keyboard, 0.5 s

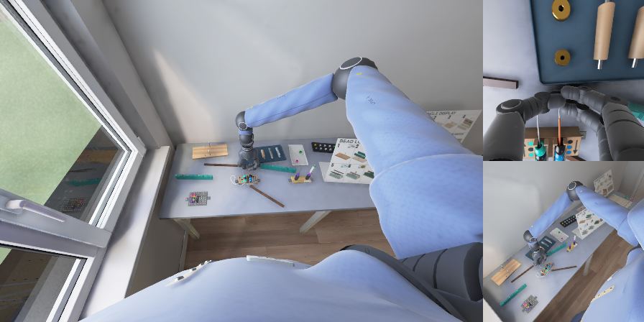R 49 842 592, 10 99 -5, 99 -10 6, 0, tips 0 -8 159, 15 5 161, -15 5 161. Camera 846, 0 79 61, 100 0 0

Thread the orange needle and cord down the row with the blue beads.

> d1 r4 s3 thumb 0 3 -3 index 0 -4 -2 middle 0 -4 -2
